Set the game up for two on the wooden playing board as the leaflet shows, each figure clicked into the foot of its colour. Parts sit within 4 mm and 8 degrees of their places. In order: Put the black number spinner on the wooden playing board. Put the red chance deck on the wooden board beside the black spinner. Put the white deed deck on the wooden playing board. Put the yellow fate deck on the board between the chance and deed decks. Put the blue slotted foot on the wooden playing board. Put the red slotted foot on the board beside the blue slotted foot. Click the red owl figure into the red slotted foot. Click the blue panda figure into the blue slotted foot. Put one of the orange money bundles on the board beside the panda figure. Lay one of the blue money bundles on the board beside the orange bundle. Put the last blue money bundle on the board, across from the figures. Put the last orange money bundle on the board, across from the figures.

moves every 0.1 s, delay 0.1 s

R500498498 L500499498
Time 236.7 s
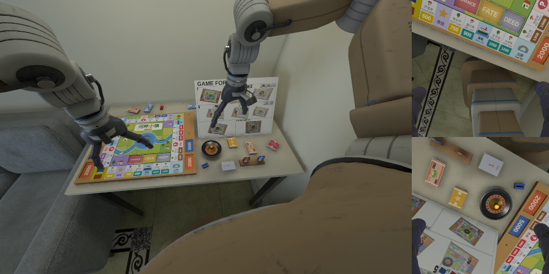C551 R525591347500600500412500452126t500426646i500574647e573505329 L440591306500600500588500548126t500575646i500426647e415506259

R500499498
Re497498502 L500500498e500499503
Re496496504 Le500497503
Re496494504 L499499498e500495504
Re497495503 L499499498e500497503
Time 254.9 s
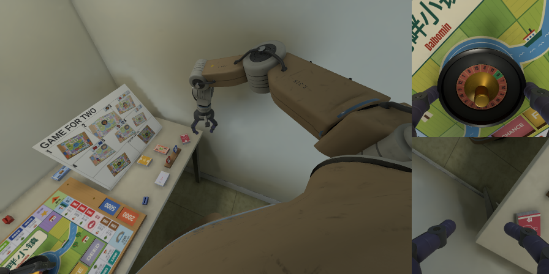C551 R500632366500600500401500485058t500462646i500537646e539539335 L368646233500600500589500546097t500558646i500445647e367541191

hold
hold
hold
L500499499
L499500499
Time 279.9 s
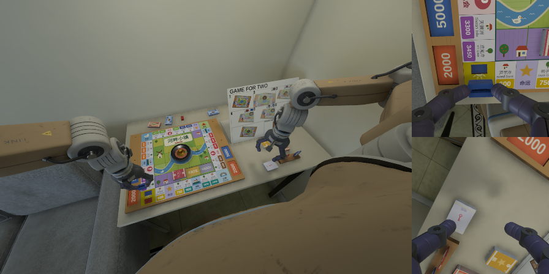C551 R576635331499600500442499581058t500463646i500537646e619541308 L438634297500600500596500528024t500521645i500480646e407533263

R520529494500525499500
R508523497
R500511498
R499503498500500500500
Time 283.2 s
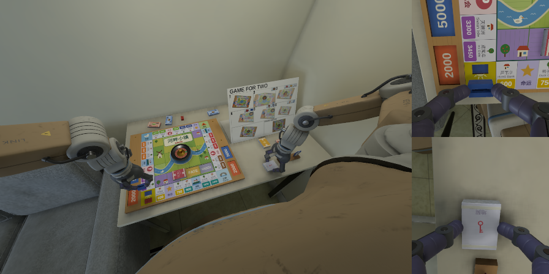C551 R583655329500600500469500595039t500472646i500527646e616545312 L438634297500600500596500528024t500521645i500480646e407533263

R499480499
R498466499
R495457500500497500500
R484458503500481500500
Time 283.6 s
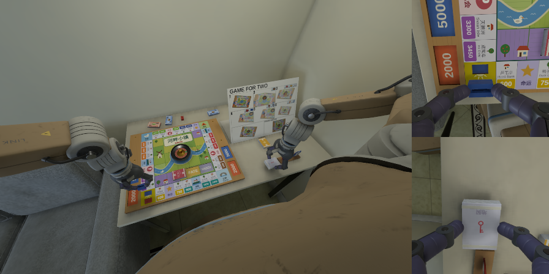C551 R582643330500600501467499594039t500472646i500528646e620542307 L438634297500600500596500528024t500521645i500480646e407533263

R472466506500463499500
R460478507500454499500
R454490506499452500500e466496537
R451496502499451500500
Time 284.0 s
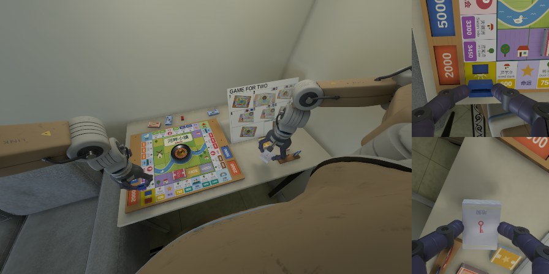C551 R568634333500600500421500561039t500472646i500528646e612540317 L438634297500600500596500528024t500521645i500480646e407534263

R451497499500452500500
R451498494500452500500
R453499492500453500500
R454499488500453501500
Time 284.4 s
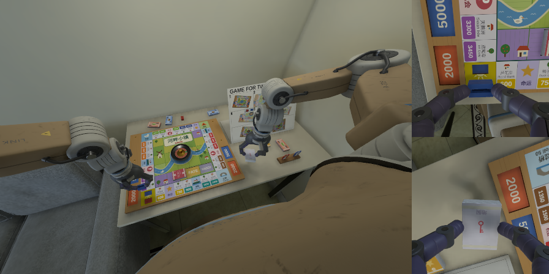C551 R548634332500600500400500496039t500472646i500528646e595540330 L438634297500600500596500528024t500521645i500480646e407533263

R453498486500452501500e452499519
R452498488500452501500e449498516
R453498493500453500500e449499512
R452498495500453500500e448499508
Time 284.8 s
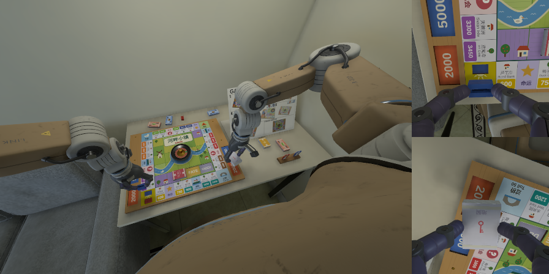C551 R529634328500600500425500434039t500472646i500528646e575540337 L438634297500600500596500528024t500521645i500480646e407533263

R451499496500452501500e449499504
R452503497500452501500e451499501
R456509497500452501500
R466521497500452500500
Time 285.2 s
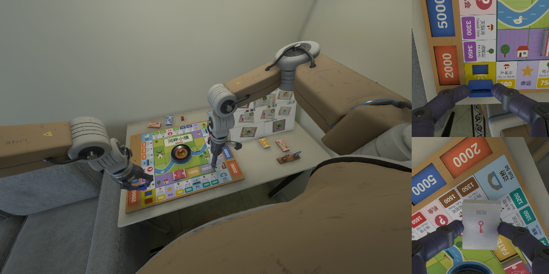C551 R509635327500600499484499401039t500472646i500528646e554539337 L438633297500600500596500528024t500521645i500480646e408533263

R476531498501455501500
R489532498501471501500 L500499498
R497525499
R500513499
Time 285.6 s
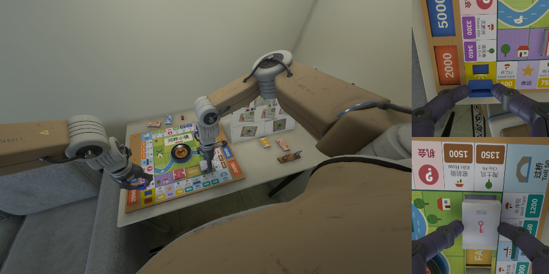C551 R503647327500600499527499404039t500472646i500528646e546546336 L438633297500600500596500528024t500521645i500480646e408533263

R501503499
hold
hold
hold
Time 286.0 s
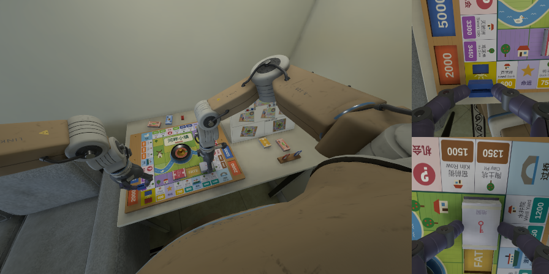C551 R503648327499600500527500404039t500472646i500528646e546547336 L438633297500600500596500528024t500521645i500480646e408533263

hold
hold
R501499499
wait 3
R500499498
R500501498
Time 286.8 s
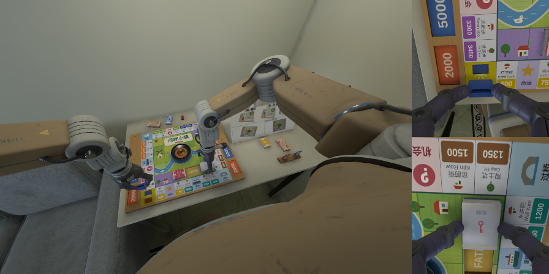C551 R503649327499600500527500404039t500472646i500528646e546547336 L438633297500600500596500528024t500521645i500480646e408533263

R500502499500499500500
R500503499
R500504499
R500504499
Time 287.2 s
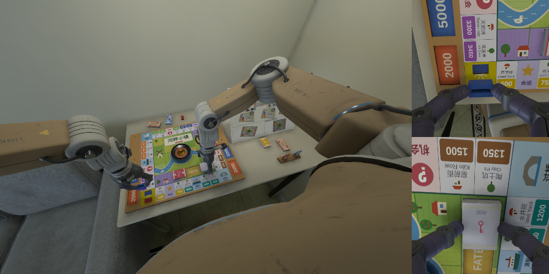C551 R503650327499600500528500404039t500472646i500528646e546548335 L438633297500600500596500528024t500521645i500480646e408533263

R500502499
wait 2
Rt500508498i500487497
Rt500503499i500496499
Rt500499500i500501500
R500497499t500497500i500503500
R500490499t500495500i500505500
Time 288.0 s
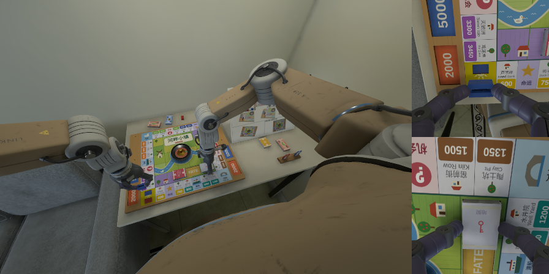C551 R503651327499600500528500404042t500471646i500529646e546549335 L438633297500600500596500528024t500521645i500480646e408533263

R501480499t500491500i500508500
R506465501t500493500i500506500e508475504
R513455505500502500500t500496500
R528461512500511499500
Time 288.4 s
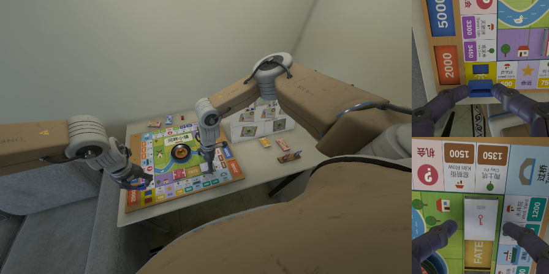C551 R504642328499600500528500404057t500463646i500536646e550540337 L438633297500600500596500528024t500521645i500480646e408533263

R541477518500521499500
R549489522499526500500
R552496523499527500500
R553499523500527499500
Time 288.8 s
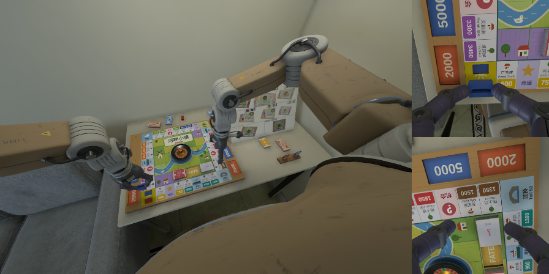C551 R521634335499600500499500400058t500462646i500537646e571537337 L438634297500600500596500528024t500521645i500480646e408533263

R552499523500527499500e545499492
R551498523500527499500e541497490
R550498523501527500500
R551498523501527500500
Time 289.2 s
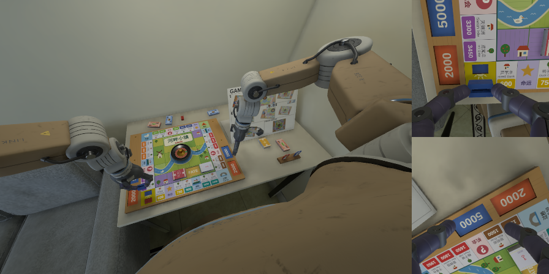C551 R542634345499600499461499408058t500462646i500537646e589536332 L438633297500600500596500528024t500521645i500480646e407533263

R551498522500526499500
R550498522500526499500
R550499523500527499500
R550499523501527499500
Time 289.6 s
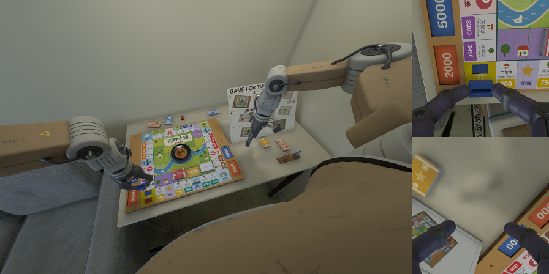C551 R564634355499600499429499429058t500462646i500537646e602538325 L438634297500600500596500528024t500521645i500480646e407533263

R549501522501526499500
R543514518501526500500
R532527513501525500500
R518529507501516499500e490510507
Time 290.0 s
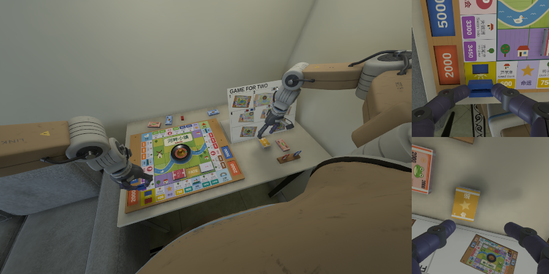C551 R582638364499600500408499461058t500462646i500537646e605541323 L438634297500600500596500528024t500521645i500480646e407533263

R506523502
R499512500
R499503498
hold
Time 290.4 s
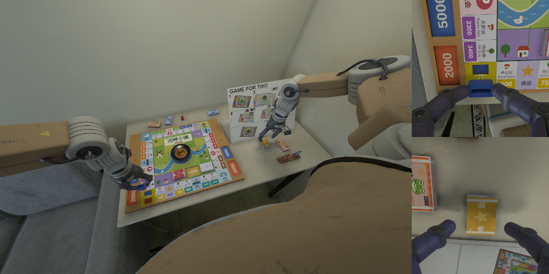C551 R586647365500600500405500470058t500462646i500537646e603543324 L438634297500600500596500528024t500521645i500480646e407533263

R500498498500500500500
R499498499
hold
R499499499t500501500i500499500
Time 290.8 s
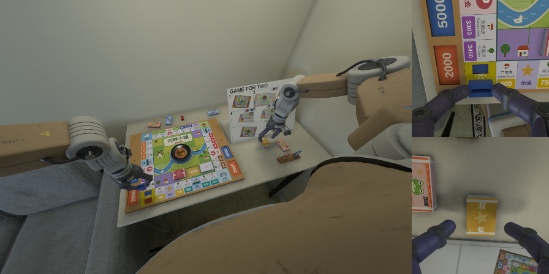C551 R585647365500600500405500470058t500462646i500537646e602543325 L438634297500600500596500528024t500521645i500480646e407533263

R499509499t500504500i500494500
R499518500t500500501i500499500
R499520499t500505500i500493499
R499514499t500501500i500501500
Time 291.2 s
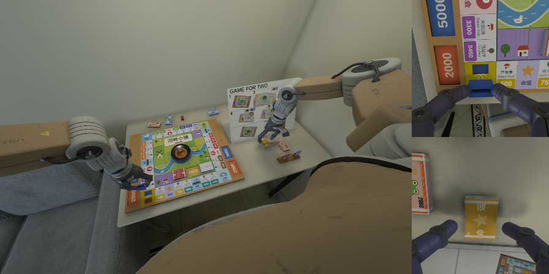C551 R585652366500600500405500470053t500464646i500534646e600546326 L438634297500600500596500528024t500521645i500480646e407533263

R500507498t500500499
Rt500498500
hold
hold
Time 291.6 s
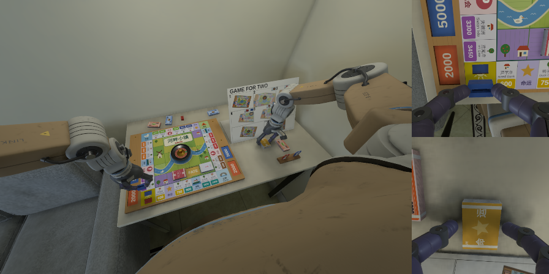C551 R585655366500600500405500470053t500465646i500534646e599548326 L438634297500600500596500528024t500521645i500480646e407533263

R499498499
hold
Rt500505500i500495500
hold
Rt500505500i500495500
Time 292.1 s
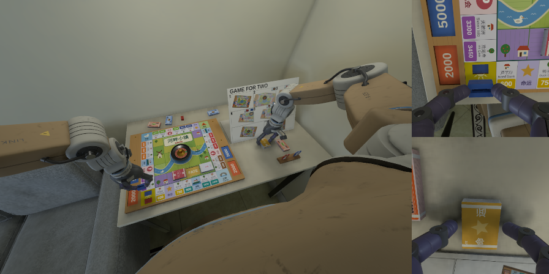C551 R585655366500600500405500470049t500467646i500532647e599548326 L438634297500600500596500528024t500521645i500480646e407533263

Rt500505500i500495500
Rt500505500i500495500
Rt500501500i500499500
Rt500504499i500493498
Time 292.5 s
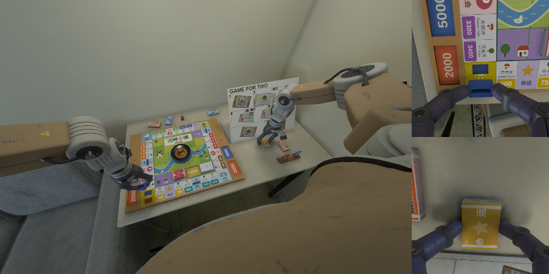C551 R585655366500600500405500470041t500471646i500529647e599548326 L438634297500600500596500528024t500521645i500480646e407533263

Rt500508497i500486496
Rt500511497i500483495
hold
R500493498t500511497
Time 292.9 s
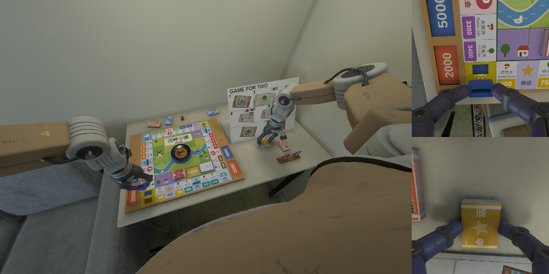C551 R585655366500600500405500470039t500472646i500527646e599548326 L438634297500600500596500528024t500521645i500480646e407533263

R500485499i500484496
R499472499
R496458497
R488454493500495500500
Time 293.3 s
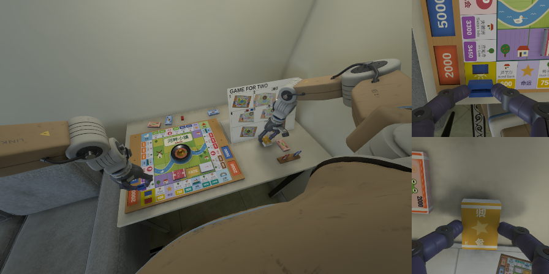C551 R585645365500600500405500470039t500472646i500527646e603543324 L438634297500600500596500528024t500521645i500480646e407533263

R477461488500488500500
R465473483500483500500
R457485480499481500500
R454494478499480500500e481495513 Le502501500
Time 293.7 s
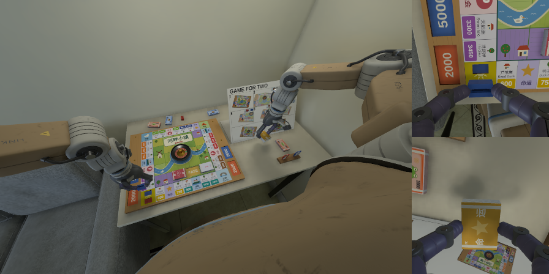C551 R572634360500600501413500451039t500472646i500527646e604538324 L438634297500600500596500528024t500521645i500480646e407533263

R453498477499480500500
R454499478500481500500 Li500515495
R453499478500481500500
R453498477499480500500
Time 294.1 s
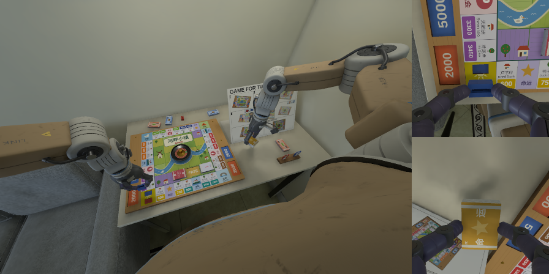C551 R553634352500600501430501428039t500472646i500527646e594538330 L438634297500600500596500528024t500521645i500480646e407534263

R453498477499480501500
R453498477500481501500e462497514
R453498477500481500500
R454498478500481500500
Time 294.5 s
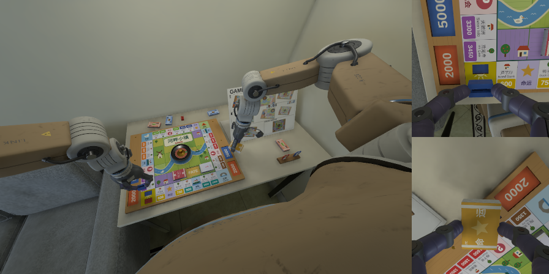C551 R533634343500600500453500412039t500472646i500527646e579537336 L438634297500600500596500528024t500521645i500480646e407534263

R454498478500481501500
R453498478500481501500
R454498478500481500500
R454498478500481500500
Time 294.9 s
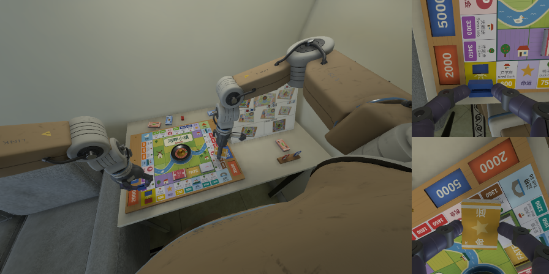C551 R514634334500600500479500402039t500472646i500527646e560538338 L438634297500600500596500528024t500521645i500480646e407534263

R454498478500480500500
R454501478500480501500e451500492
R454504478500481501500
R461514482500481500500
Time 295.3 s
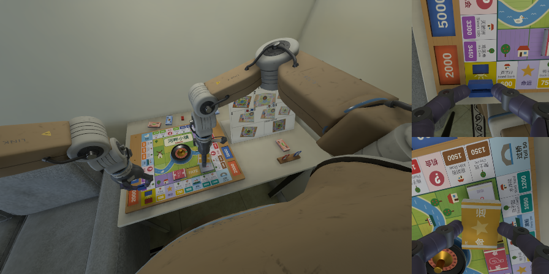C551 R495635326500600500507500400039t500472646i500527646e540538335 L438634297500600500596500528024t500521645i500480646e408534263

R472528486500481500500
R484535491500485501500
R494529496500493501500
R499518499
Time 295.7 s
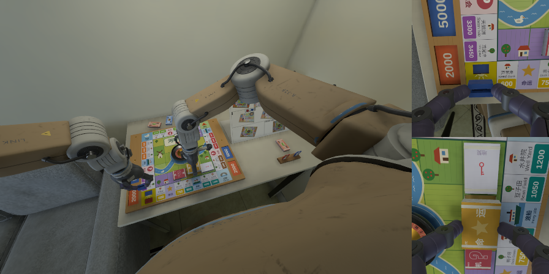C551 R487647322500600499528499404039t500472646i500527646e530546330 L438634297500600500596500528024t500521645i500480646e408534263

R501507500
hold
hold
R501500499
R500501499
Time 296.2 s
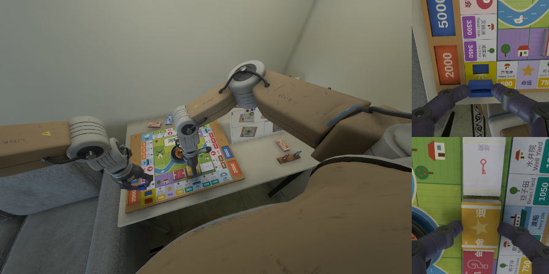C551 R487649322500600499527499404039t500472646i500527646e530548330 L438634297500600500596500528024t500521645i500480646e408534263

R500503499
R500503499
R501504498
R501504499
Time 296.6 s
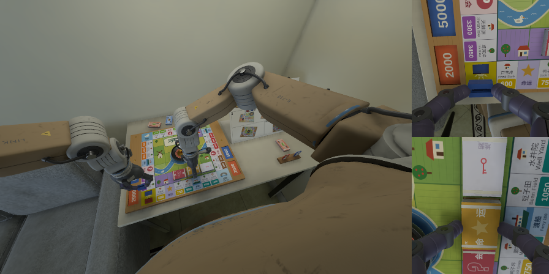C551 R486651322500600499527499404039t500472646i500527646e530549329 L438634297500600500596500528024t500521645i500480646e408534263

R500502499
hold
hold
hold
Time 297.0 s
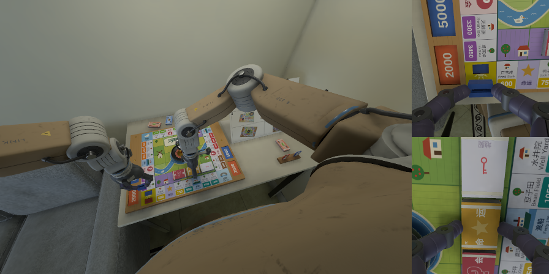C551 R486652322500600499527499404039t500472646i500527646e529550329 L438634297500600500596500528024t500521645i500480646e408534263

Rt500506499i500492498 L500521499
Rt500499500i500499500 L500541499
Rt500498500i500502500 L501541498
R501497499t500496500i500504500 L501526499
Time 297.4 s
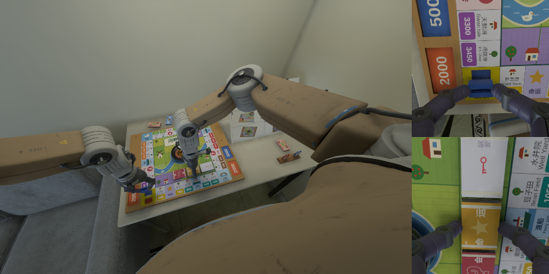C551 R486652322500600499527499404042t500470646i500528646e529550329 L438646297500600500596500528024t500521645i500480646e410543264

R501490499t500492500i500509500 L500512499
R501480499
R504467501t500496500i500505500
R510459503500502500500
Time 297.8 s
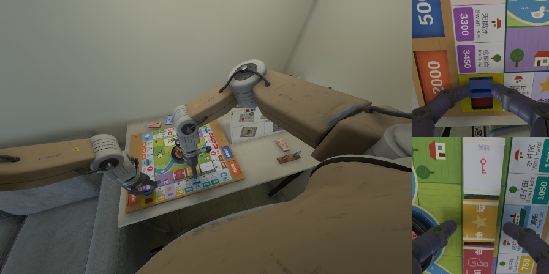C551 R487645323499600500527500404057t500463646i500536646e531545331 L438650297500600500596500528024t500521645i500480646e411545264

R523463509500511500500
R535474514500521499500e534483513
R543486518500527499500e541490512 Le502499501
R545494519500529500500e545497510
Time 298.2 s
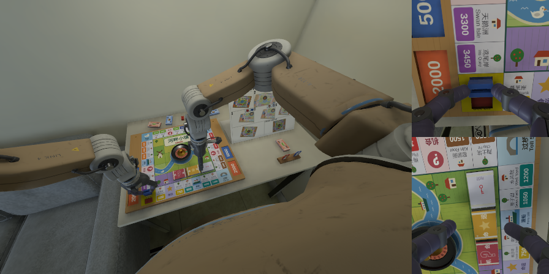C551 R499634328499600500503500400057t500463646i500537646e545537336 L438649297500600500596500528024t500521645i500480646e411545264

R547498519500529500500e548499507
R546499519499528499500
R546499519499528499500 L500499498
R545499518500527500500
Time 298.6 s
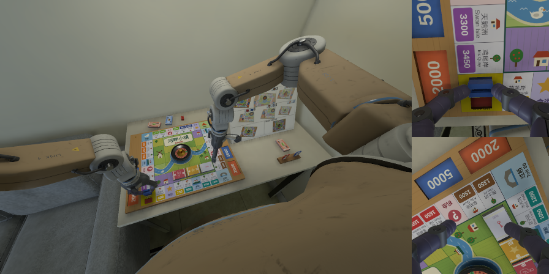C551 R518634336499600500462499407057t500463646i500537646e565537338 L438650297500600500596500528024t500521645i500480646e411545264

R545499518501527500500
R542499517500526499500
R528498511500517499500
R510498503
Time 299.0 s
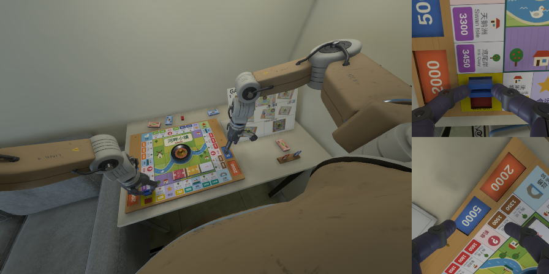C551 R534634343499600500434499425057t500463646i500537646e581538335 L438650297500600500596500528024t500521645i500480646e410545264

hold
hold
R500499499500500500500
R500499499
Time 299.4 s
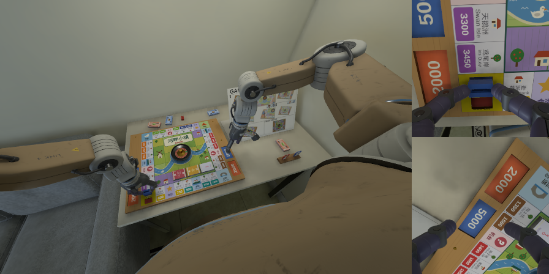C551 R535634343499600500433500425057t500463646i500537646e581538335 L438650297500600500596500528024t500521645i500480646e411545264

L501498499
hold
hold
hold
L500500498
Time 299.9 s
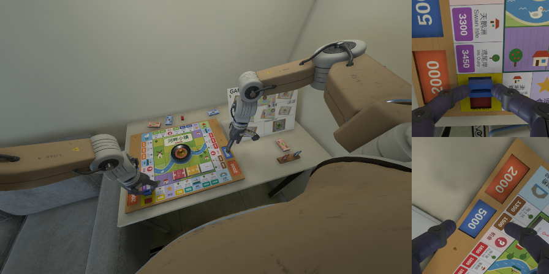C551 R535634343499600500433499426057t500463646i500537646e581538335 L438649297500600500596500528024t500521645i500480646e411544264

L500502498
L499504498
L499504499
L500503499
